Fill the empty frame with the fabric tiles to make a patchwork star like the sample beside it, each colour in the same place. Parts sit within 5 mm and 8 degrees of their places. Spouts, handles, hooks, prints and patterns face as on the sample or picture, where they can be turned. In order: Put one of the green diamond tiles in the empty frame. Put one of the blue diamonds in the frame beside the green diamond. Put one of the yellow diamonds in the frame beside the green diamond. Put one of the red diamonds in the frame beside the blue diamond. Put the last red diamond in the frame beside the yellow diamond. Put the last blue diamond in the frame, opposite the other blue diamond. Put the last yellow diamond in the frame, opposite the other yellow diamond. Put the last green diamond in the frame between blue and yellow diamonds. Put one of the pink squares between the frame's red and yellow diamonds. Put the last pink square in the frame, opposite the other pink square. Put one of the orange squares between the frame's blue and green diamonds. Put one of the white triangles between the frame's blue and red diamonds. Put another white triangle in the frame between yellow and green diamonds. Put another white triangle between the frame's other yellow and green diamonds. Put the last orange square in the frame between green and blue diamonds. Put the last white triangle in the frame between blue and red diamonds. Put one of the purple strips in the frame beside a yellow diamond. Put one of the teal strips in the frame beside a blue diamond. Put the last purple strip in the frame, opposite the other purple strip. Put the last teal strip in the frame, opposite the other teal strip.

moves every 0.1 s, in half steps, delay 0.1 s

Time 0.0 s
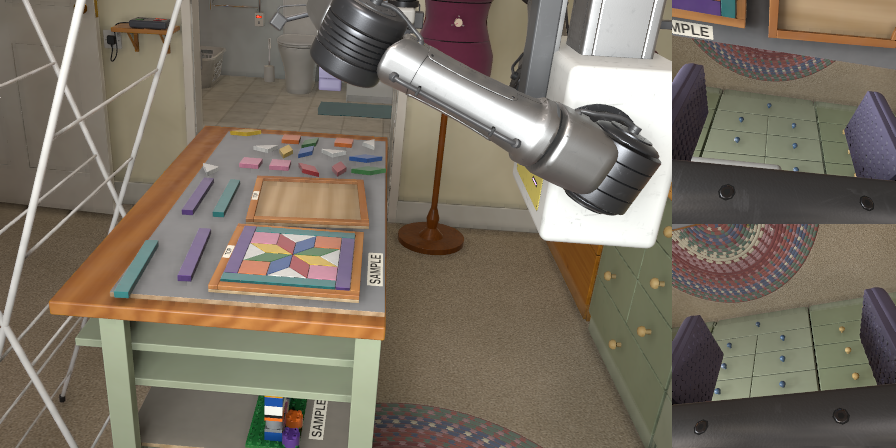C524 R540574653500600500508500600094e621529665 L502569556500600500508500600094e509536475

hold
B500496501
B500486503
B500471505
B501457508
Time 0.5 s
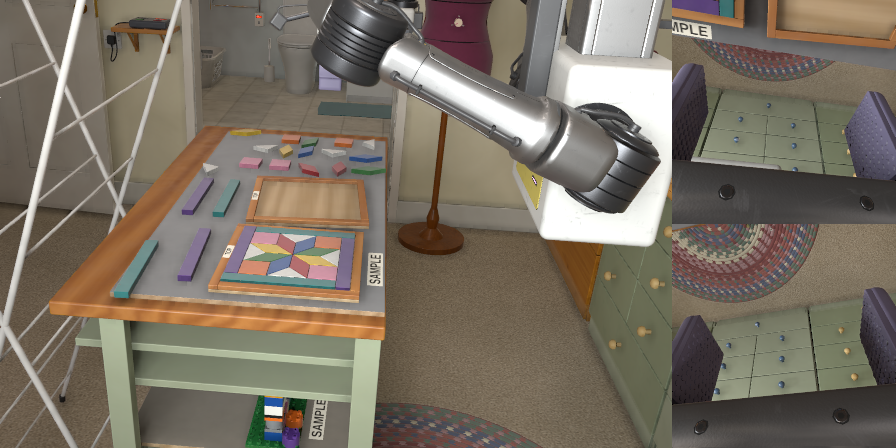C524 R539575657500600500507500600094e620529671 L502570559500600500507500600094e510536480

B501446510
B500439511
B499436512
B499437512
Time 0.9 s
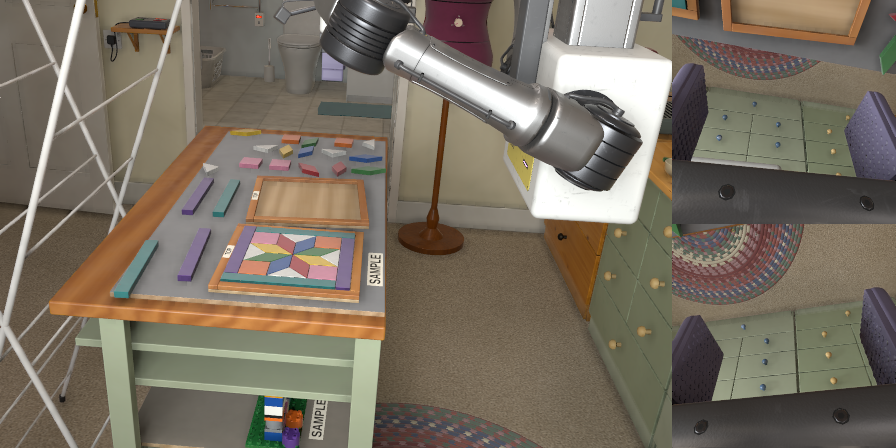C524 R537575680500600500504500600094e617529695 L503570581500600500504500600094e513536501

B498442511
B498452509
B499464507
B499478504
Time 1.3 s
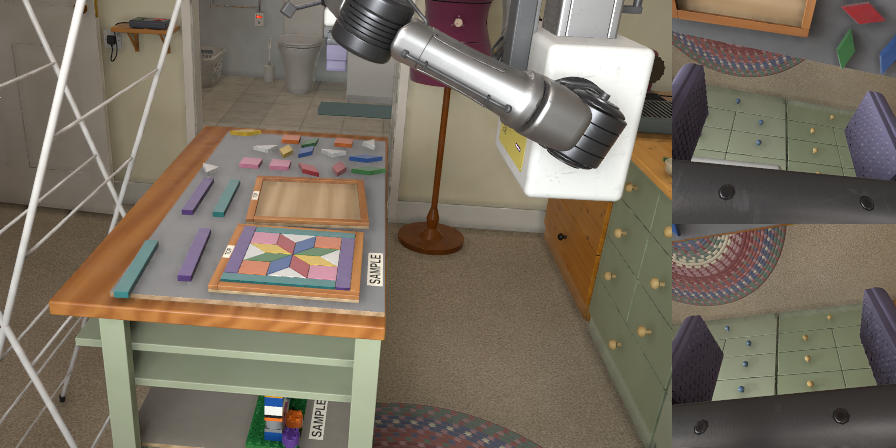C524 R535574699500600500501500600094e615529716 L504570600500600500501500600094e516536519

hold
hold
hold
hold
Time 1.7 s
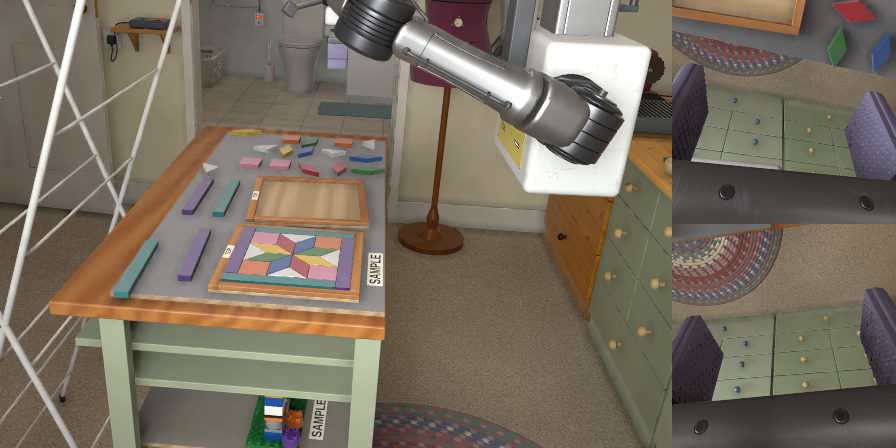C524 R535575700500600500501500600094e615529718 L504570600500600500501500600094e516536521

hold
hold
hold
hold
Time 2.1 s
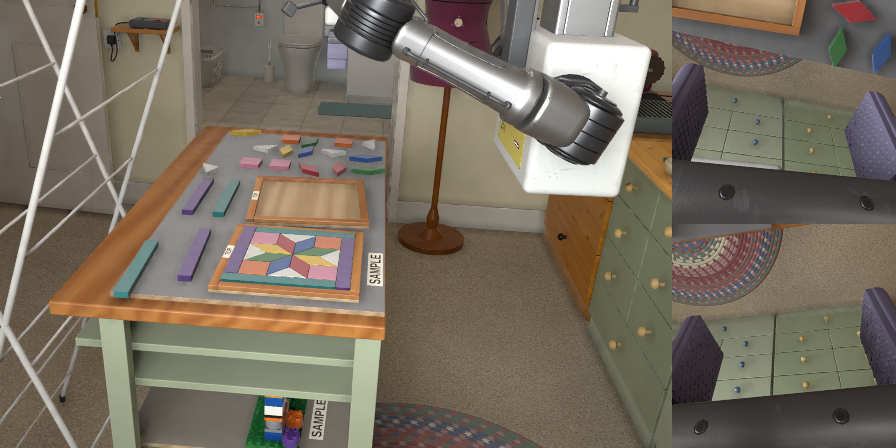C524 R535574700500600500501500600094e615529718 L504569600500600500501500600094e516536521

hold
hold
R499502502
R500506506498500501500
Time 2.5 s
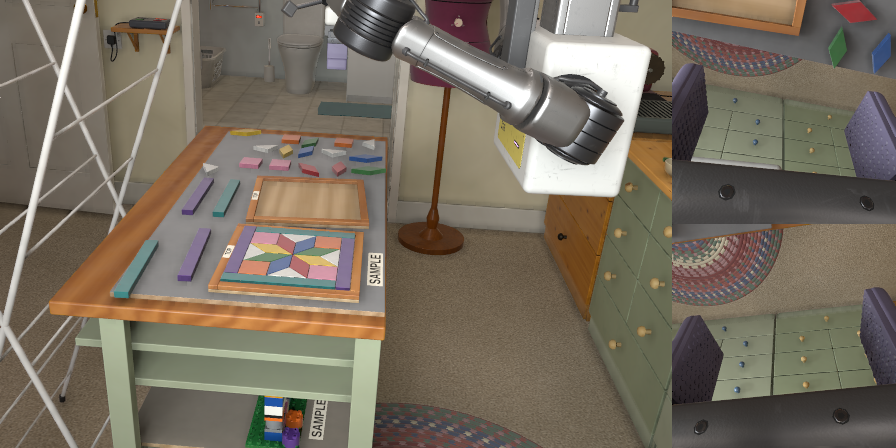C524 R535575700500600500501500600094e615529718 L504569601500600500501500600094e516536521

R500514513e503522511
R499524518495500503500e505536518
R497534524493498502500e506548523
R494544527491498504500e501562525
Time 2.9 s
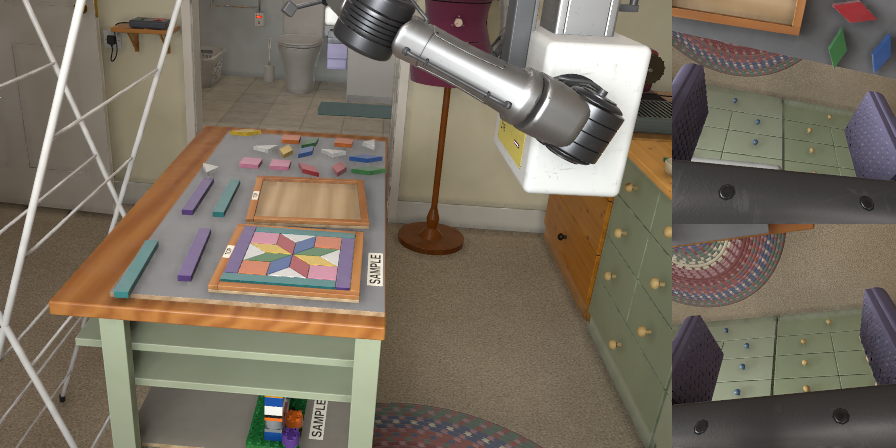C524 R535579704498600497501503600094e616536721 L504569601500600500501500600094e516536521

R490554526489496503500e496574528
R481564522489492503500e487582530
R473574513489488503500e475588528
R464578502489486501500e464592525
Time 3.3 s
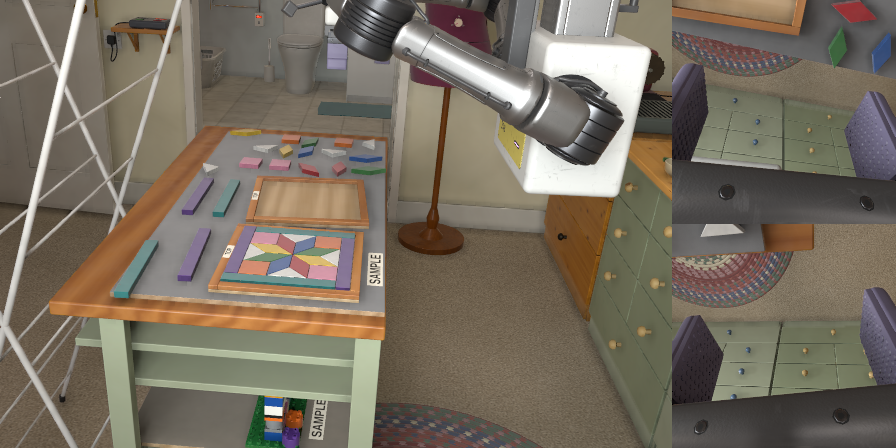C524 R531592708496599488495512599094e613552727 L504569601500600500501500600094e516536521

R455580491491482502500e451592519
R445578480493478502500e437590515
R439574467496474501500
R432566455500472500500
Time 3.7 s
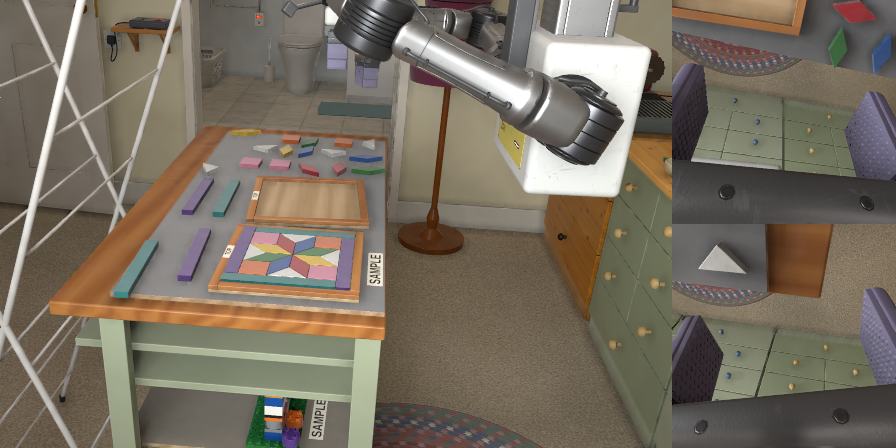C524 R520608705498598482480517596094e601570730 L504569601500600500501500600094e516536521

R430558448504470501500e410556493 Le500500500
R429546444508468502500e410538488
R429532442510468503500e411522482
R435524444512470503500e413518477
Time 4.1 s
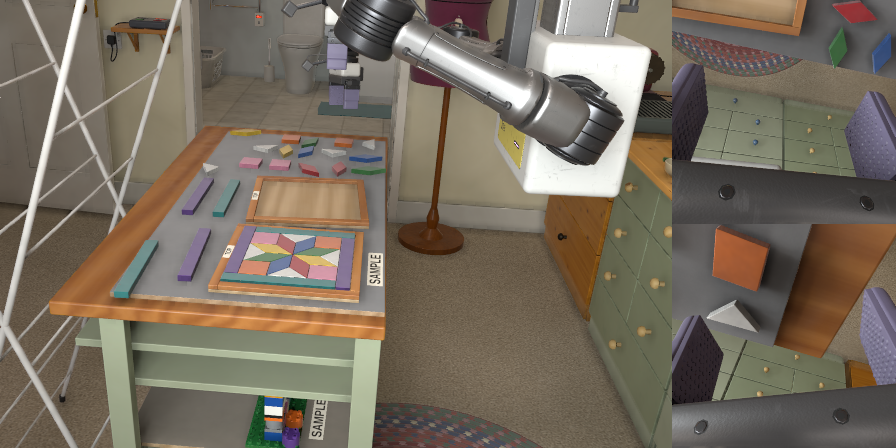C524 R506618693501599486459513590094e582579727 L504570601500600500501500600094e516536521

R442516448513474504500e425506478
R451510454514476502500e430502475
R459502463512480501500e444496479
R467500471510484503500e459490484
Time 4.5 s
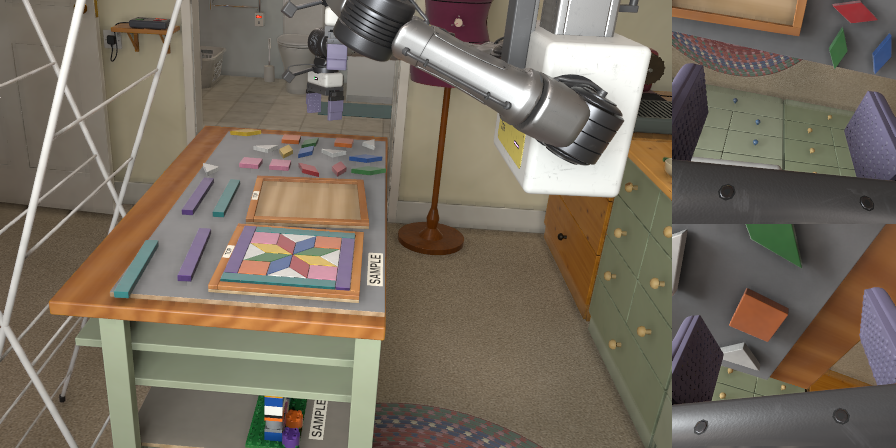C524 R495620683501600496443504582094e567580722 L504569601500600500501500600094e516536521

R476500481508490502500
R489498488506494502500
hold
hold
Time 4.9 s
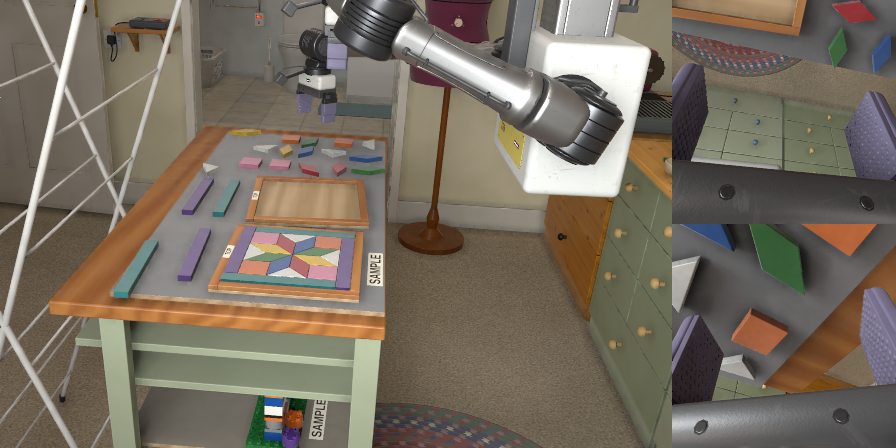C524 R492620681500600500439500579094e563579720 L504569601500600500501500600094e516536521

hold
R499502502500500500460 L500500456
R500504500500500500460 L503500411
R499508498500500500460 L503500384
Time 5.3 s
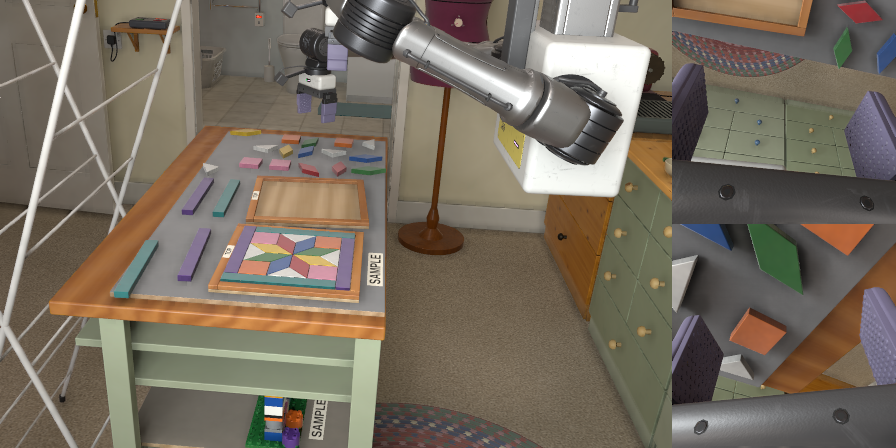C524 R492620681500600500439500579094e563579720 L504569592500600500501500600094e516537512

R499510496 L504500387
R499510502500500500460 L503500388e521506394
R501512502500500500461 L503500388
R502514501 L503500388
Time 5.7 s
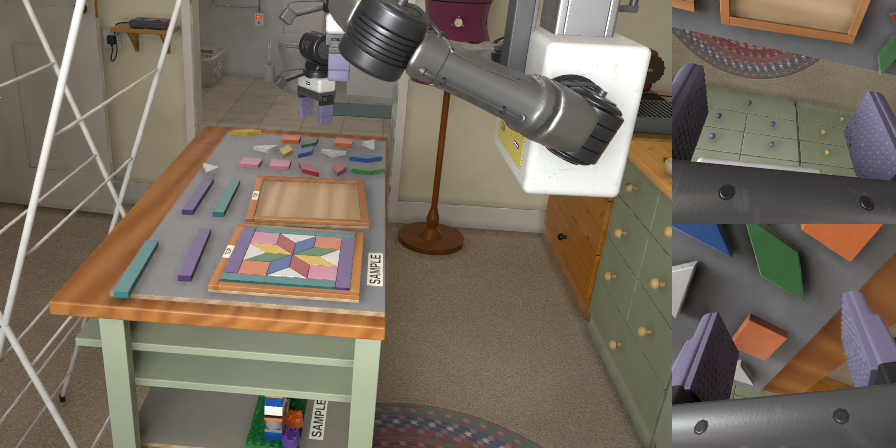C524 R492622681499600500439500579061e563580720 L505569569500600500501500600094e520539490

R501514498 L503500388
R500512500 L503500390
R500512500 L503500390
R500512500 L503500390e551518411
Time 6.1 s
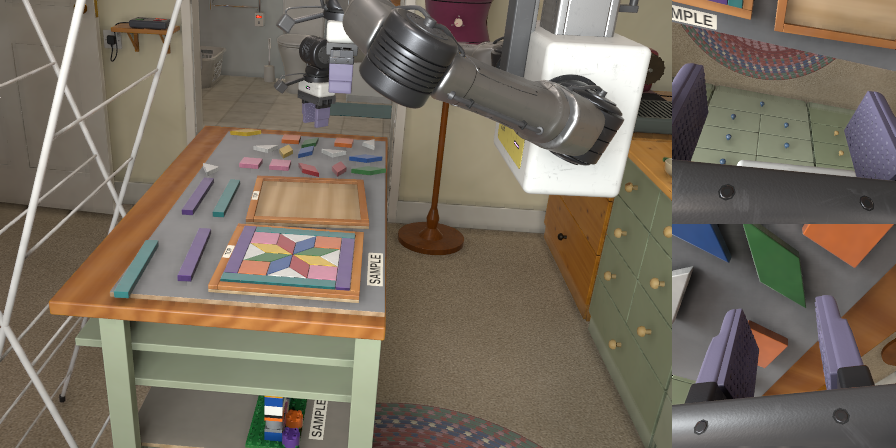C524 R492625681500600500439500579041e563581720 L505569546500600501501499600094e528543470

R500512500 L503500388e556518414
R500512500 L503500388e559522419
R500512500 L503500390e566516425
R500512500 L503500390e575504430
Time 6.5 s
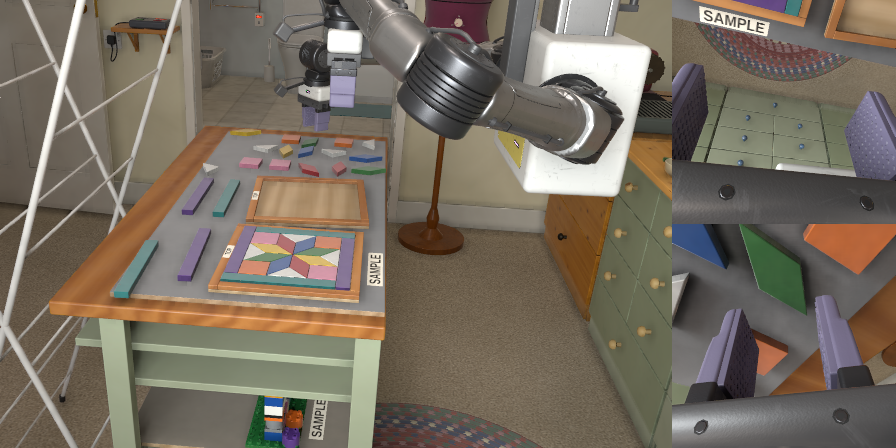C524 R492628681500600500439500579041e563582720 L506570523500600500501500600094e541547453

R500512500 L503500390
R500512500 L503500390
R499510502 L503500390
R499506502 L503500390
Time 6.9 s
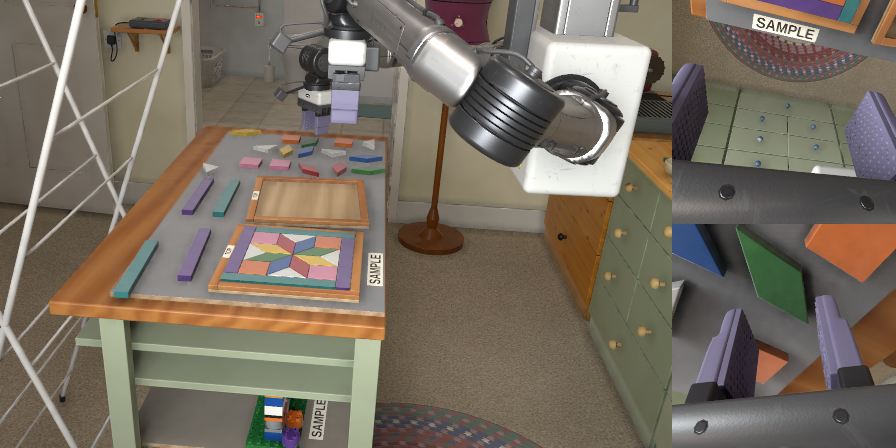C524 R492630681500600500439500579041e563582720 L507570501500600500501500600094e555552441

R502504501 L503500397
L503500434
L501500475
hold
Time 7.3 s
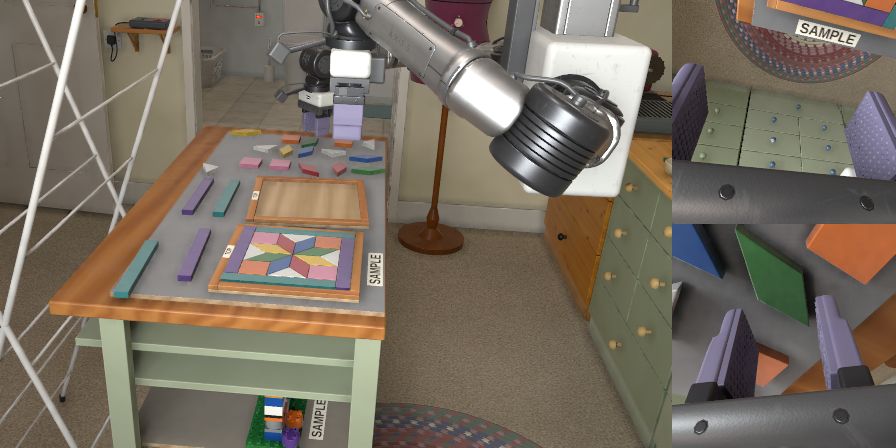C524 R492631681500600500439500579041e564582720 L507570486500600500501500600094e563556436

hold
hold
hold
hold
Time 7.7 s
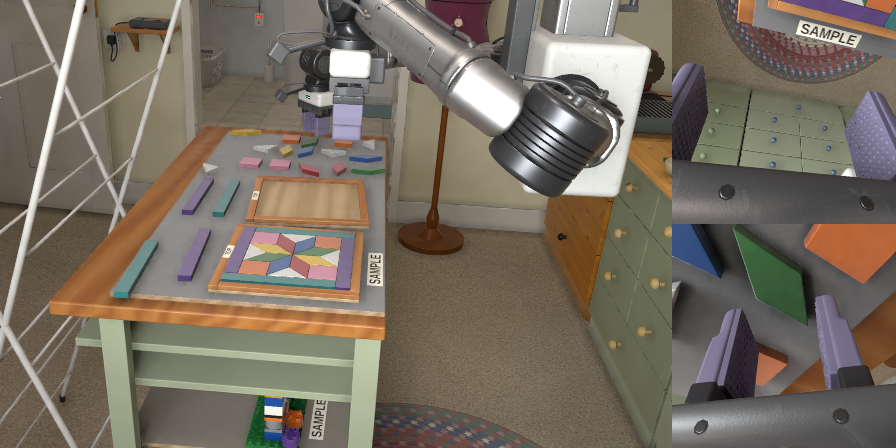C524 R492631681500600500439500579041e564582720 L507570486500600500501500600094e563556436

R499500498
hold
hold
hold
R500518500
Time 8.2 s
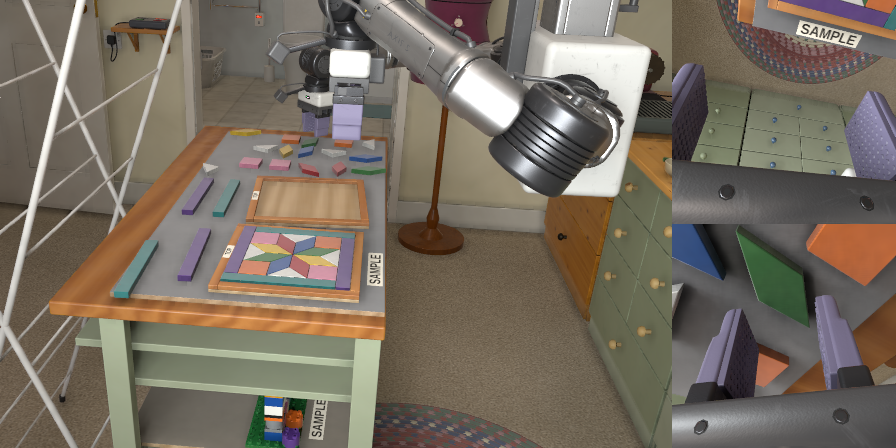C524 R492631680500600500439500579041e563583720 L507570486500600500501500600094e563556436

R500532500
R500536500
R500526500
R500514500
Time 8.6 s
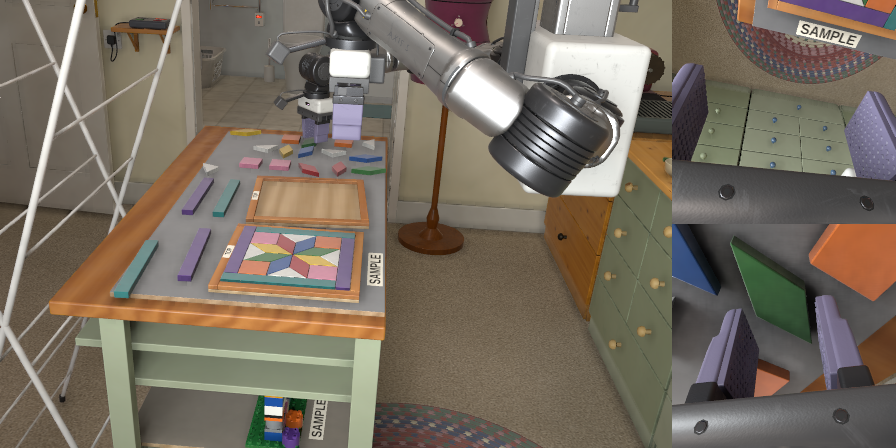C524 R492636680500600500439500579041e563585720 L507570486500600500501500600094e563556436

hold
hold
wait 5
R498500501500500500490
hold
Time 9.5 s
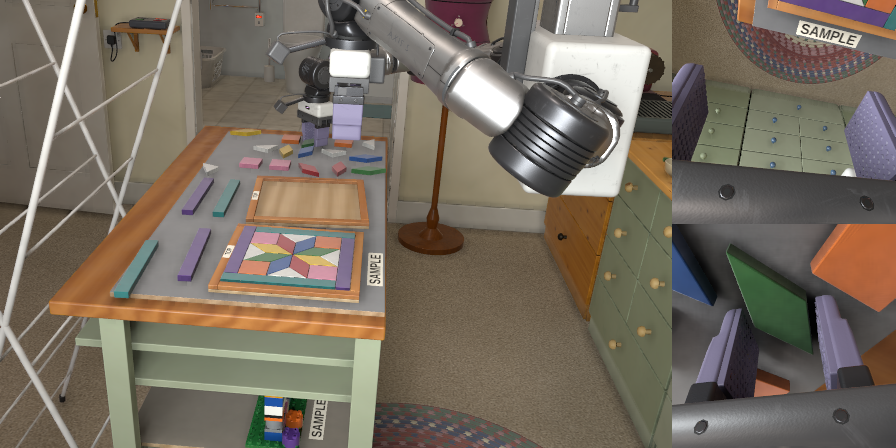C524 R492637681500600500439500579041e563585720 L507570486500600500501500600094e563556436

hold
hold
hold
R500500500500500500497
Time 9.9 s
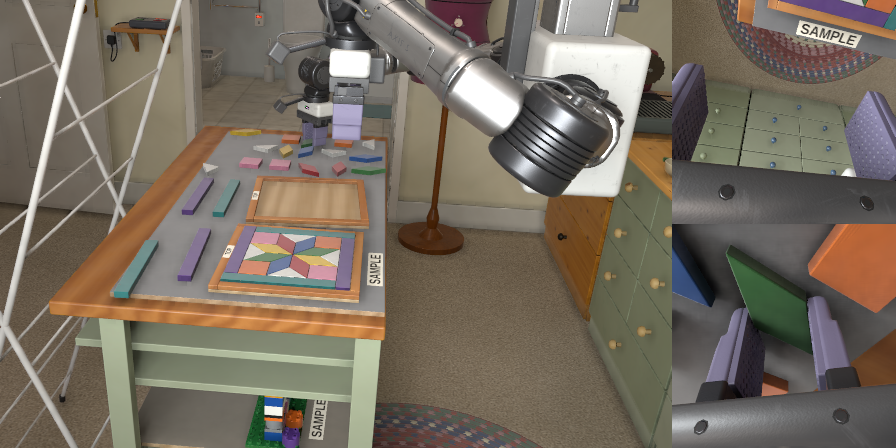C524 R491637681500600500439500579031e563585720 L507570486500600500501500600094e563556436

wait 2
R500490500500500500496
R500472500500500500509
R503462490500502500500
R505466476500506500500
R507474454500510500500
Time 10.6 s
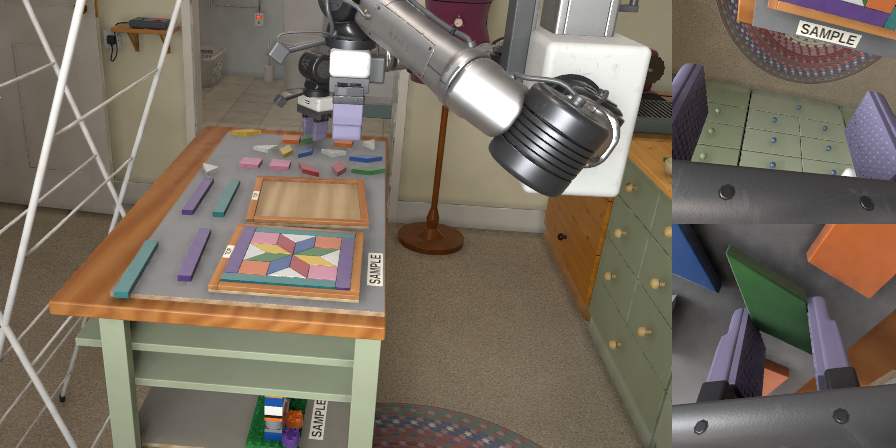C524 R492632679500600500440500580031e563583720 L507570487500600500501500600094e563556436

R508480429500516500500
R512486408500518500500e464500481
R514490394500520500500e453500474
R516490388498520499500e444500465
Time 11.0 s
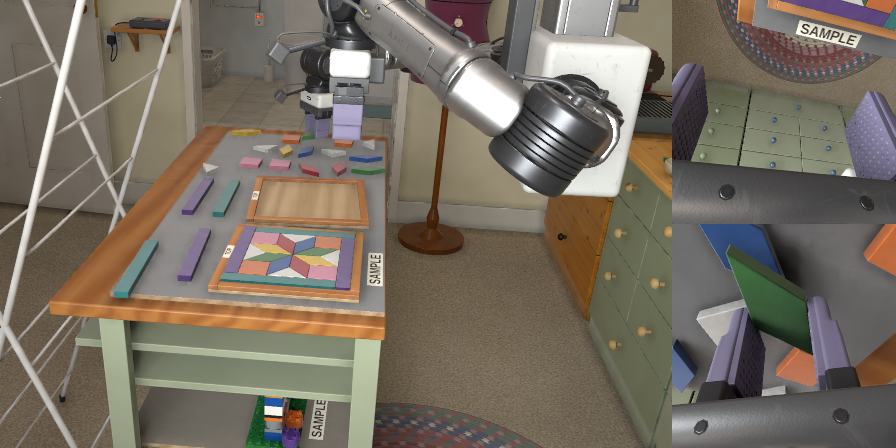C524 R494628664499600500449499586032e555583716 L507570486500600500501500600094e563556436

R517492386498520499500e441506460
R517494386498518499500
R517496386500520500500
R516500388500520500500 L500500500
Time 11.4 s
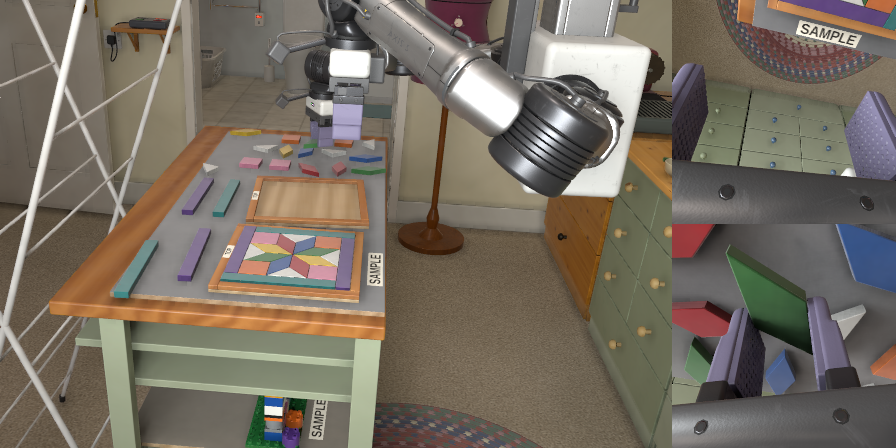C524 R498626641499600500462500592032e543585706 L507570487500600500501500600094e563556436

R516500388500520500500
R516502388498520499500
R516504388500520500500
R517508386500520500500e440512414
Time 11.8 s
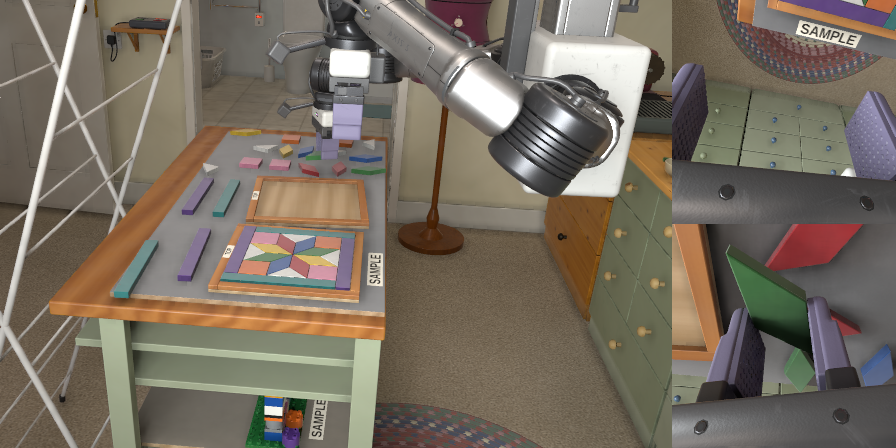C524 R501627617499600500476500597032e529588691 L507570487500600500501500600094e563556436

R517510386500520500500e443510408
R514510394498520499500e453512411
R514514404498520499500e462514416
R512516424500516500500
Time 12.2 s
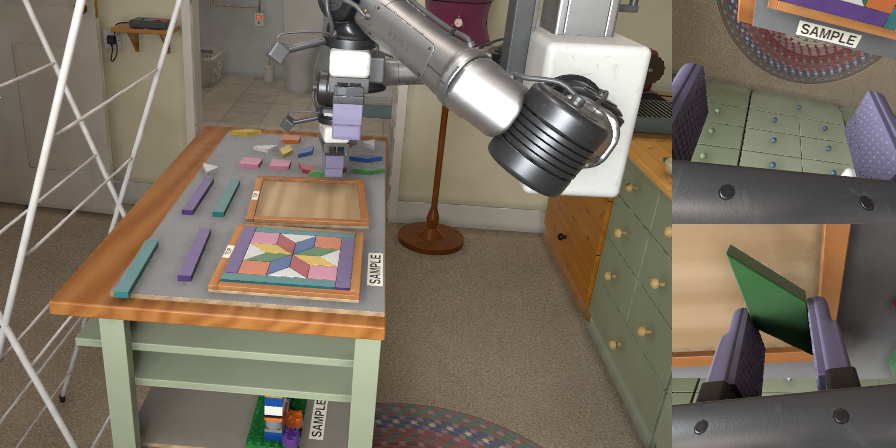C524 R504629595500600500490500599032e519591673 L507569486500600500501500600094e563556436

R509518446500512500500
R505514470500508500500
hold
R501500498
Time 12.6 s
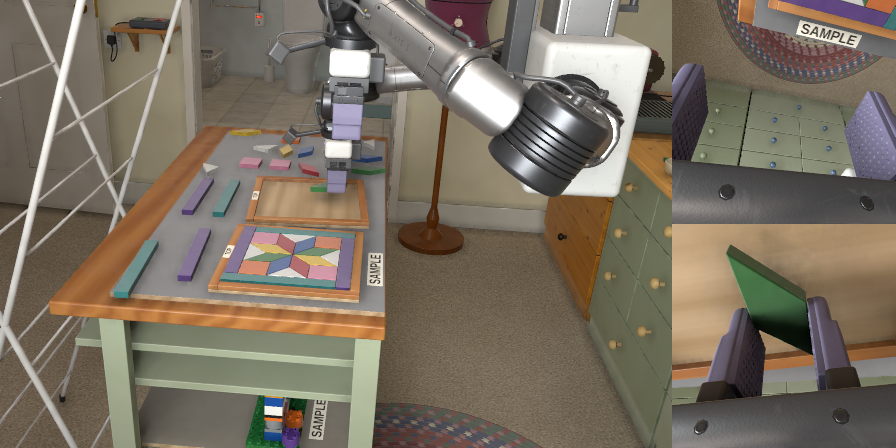C524 R506632585500600500498500600032e517593665 L507570486500600500501500600094e563556436

hold
R500500500
R500506500
R500514500500502500500
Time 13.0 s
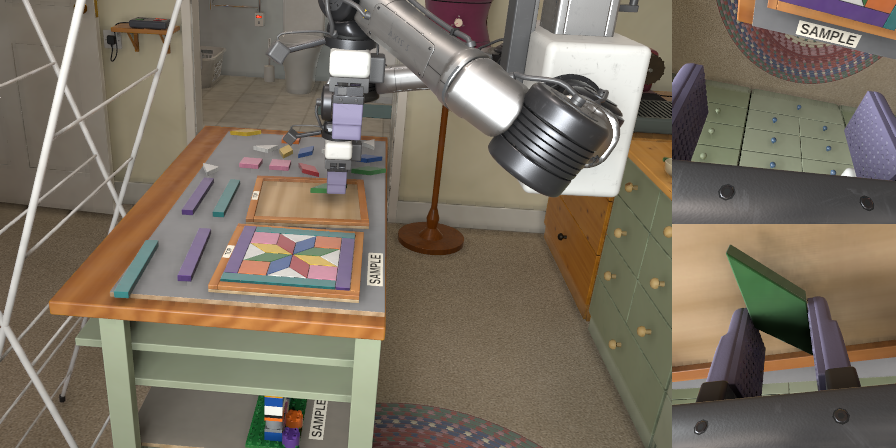C524 R506632585500600500498500600032e517593665 L507570487500600500501500600094e563556436

R500518500
R500516500
R500512500
hold
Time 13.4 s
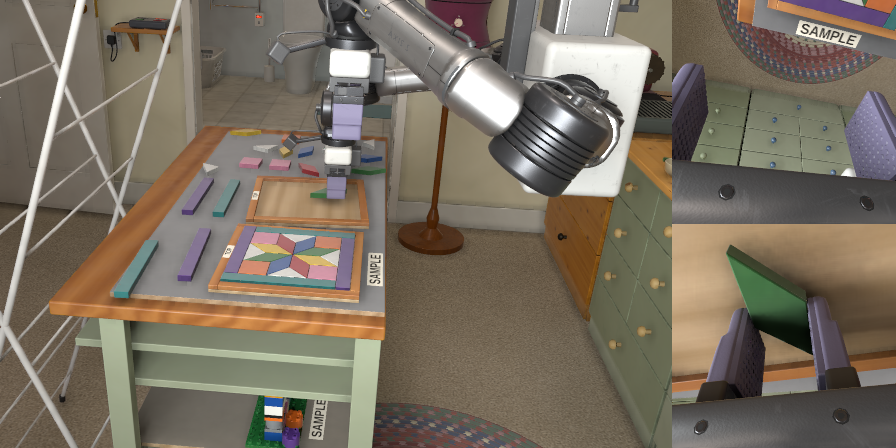C524 R506635585500600500499500600032e517595665 L507570487500600500501500600094e563556436

R500504500
hold
hold
hold
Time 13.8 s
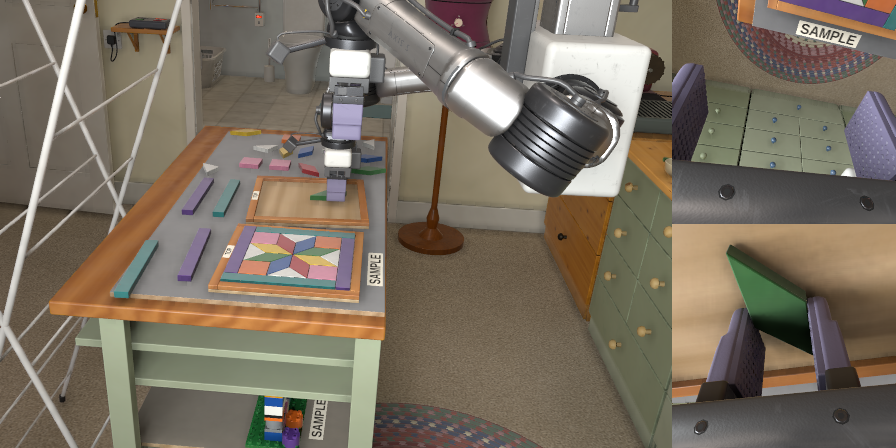C524 R506636585500600500499500600032e517595665 L507570487500600500501500600094e563556436

R500500500500500500510
R500500500500500500509
hold
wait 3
R500490500
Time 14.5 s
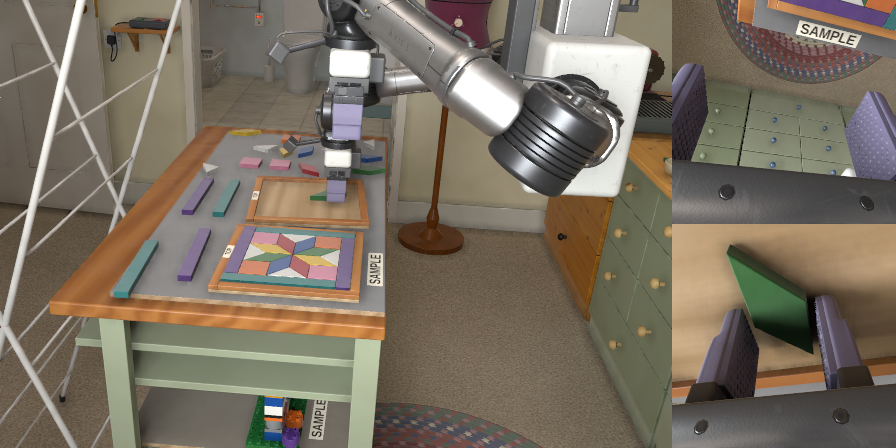C524 R506636585500600500499500600041e517595665 L507570487500600500501500600094e563556436

R500474500
R502466509500498500500
R506474523500494500500
R514482546500490500500
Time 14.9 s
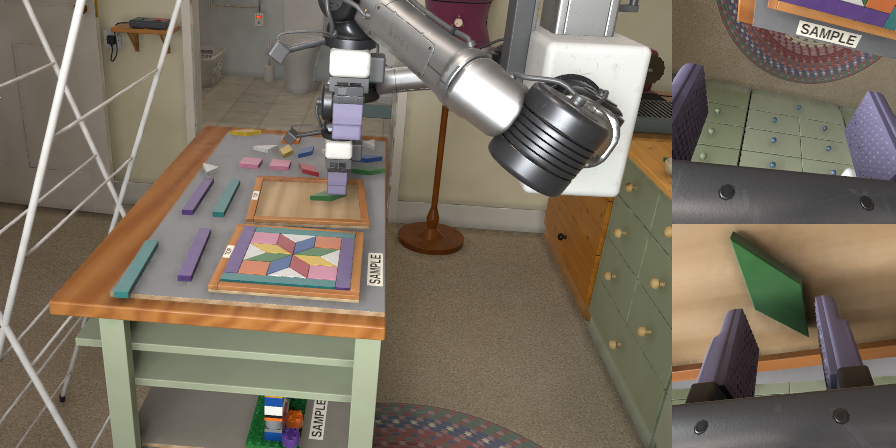C524 R506630586500600500497500600041e517592667 L507569486500600500501500600094e563556436

R522484569500484500500
R528486589500480500500
R531490601500480500500
R534494606500480500500
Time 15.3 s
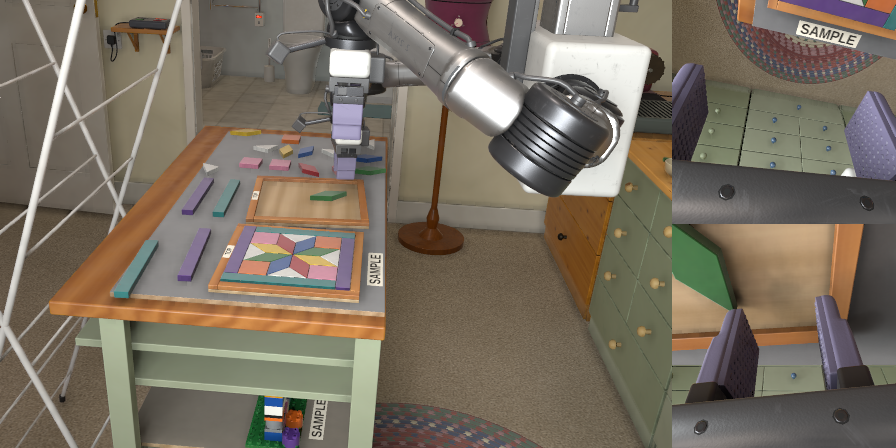C524 R512628603499600500484500599041e525590684 L507569487500600500501500600094e563556436

R535496608500480500500
R534498610501480498500
R533502608501480498500e587480594
R533504608501480498500
